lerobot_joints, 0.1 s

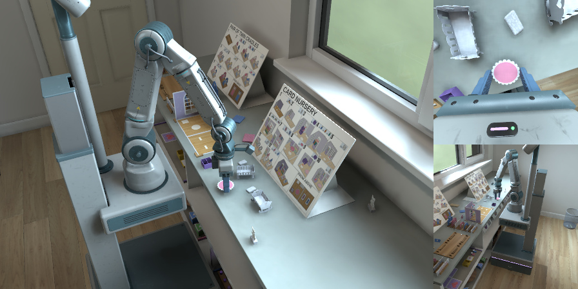R joints 16 10 -19 142 7 29 -21, 311 -166 747, -1 1 -100, -33 -95 0, 58. Torso joints 341. Base. Camera -110 -1229 1710, 29 77 -57, 92 -38 -5
{"j1.pos": 16.0, "j2.pos": 10.0, "j3.pos": -18.7, "j4.pos": 141.7, "j5.pos": 6.7, "j6.pos": 29.5, "j7.pos": -21.2, "grip.pos": 53, "t1.pos": 340.8, "forward.pos": 0.0, "left.pos": 0.0, "turn_left.pos": 0.0}

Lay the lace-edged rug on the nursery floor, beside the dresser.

{"j1.pos": 11.6, "j2.pos": 5.1, "j3.pos": -18.3, "j4.pos": 142.2, "j5.pos": 3.1, "j6.pos": 33.5, "j7.pos": -13.3, "grip.pos": 49, "t1.pos": 340.8, "forward.pos": 0.0, "left.pos": 0.1, "turn_left.pos": 0.0}
